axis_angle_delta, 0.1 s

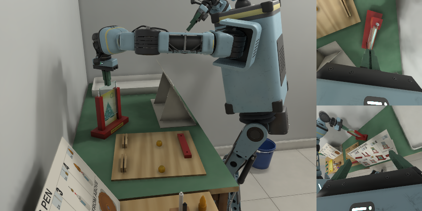R 375 -210 465, 39 63 -68, 48 -76 -43, 110. L 577 345 247, 1 -8 -100, 100 1 1, 3. Base. Camera -233 1371 652, 43 -82 -38, -89 -46 -1

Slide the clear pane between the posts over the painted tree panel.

right position: 0.0 0.0 0.1; rotation: 0.26 -0.95 0.19 0.1
left position: 0.0 0.0 -2.3; rotation: -0.27 -0.96 0.01 0.1; gripper: 0.1
base: 0.0 0.0 0.0
